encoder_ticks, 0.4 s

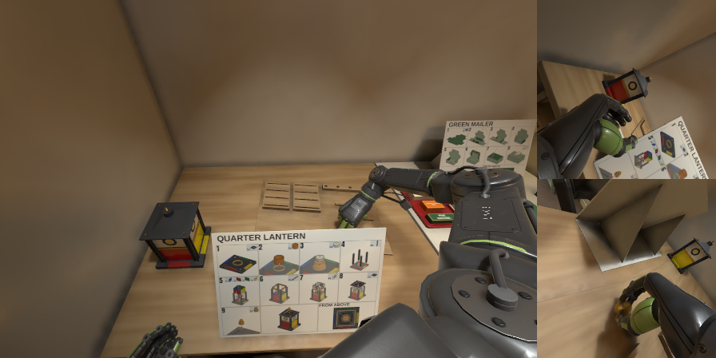R joints 65 72 -102 60 138 -74 -129, 343 -500 44, 1 1 -100, -14 99 0, 20, tips 15 28 124, 24 63 125, 6 64 125, -9 41 57, -21 40 52. L joints -49 11 -4 125 118 -21 -12, 270 96 152, 42 -90 8, -89 -39 26, 26, tips 15 -27 124, 21 -67 125, 4 -67 126, -12 -68 122, -27 -70 109. Torso joints 462. Base. Camera 92 -45 678, 67 -33 -66, -45 -89 -1
2783,2867,884,2728,3622,1205,576,20,15,28,124,24,63,125,6,64,125,-9,41,57,-21,40,52,1495,2175,2004,3473,3390,1806,1915,26,15,-27,124,21,-67,125,4,-67,126,-12,-68,122,-27,-70,109,462,0,0,2048

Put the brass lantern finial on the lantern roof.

2784,2870,884,2731,3621,1206,576,5,16,39,121,23,58,124,6,58,123,-10,42,57,-22,42,51,1492,2173,2005,3473,3391,1803,1913,25,15,-27,124,21,-67,126,4,-67,126,-12,-67,122,-27,-70,109,462,29,55,2091
